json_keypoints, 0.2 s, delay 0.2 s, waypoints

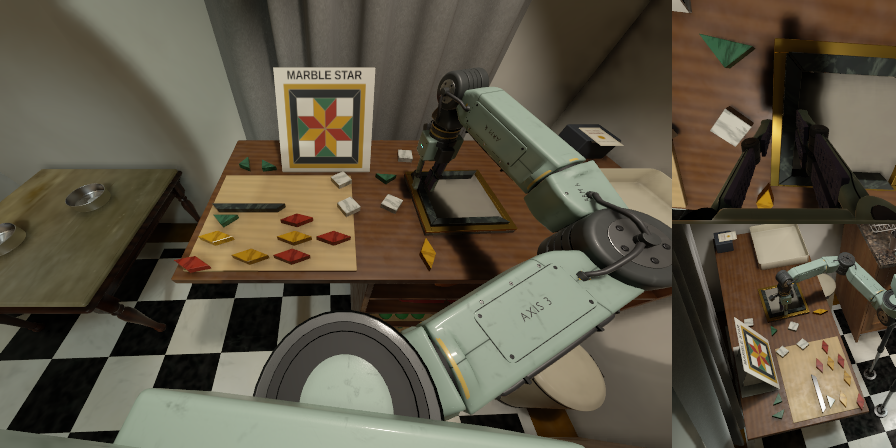R 743 -194 868, 0 0 -100, 19 -98 0, 30. Base. Camera 231 7 1301, 61 6 -79, 10 -100 0
{"arm": {"points": [742.7, -194.5, 987.9, 738.4, -169.7, 868.0, 748.1, -218.8, 867.9]}, "base": [0.0, 0.0, 0.000]}

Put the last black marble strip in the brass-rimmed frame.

{"arm": {"points": [725.6, -107.9, 1014.2, 714.5, -85.4, 894.2, 736.8, -130.2, 894.2]}}
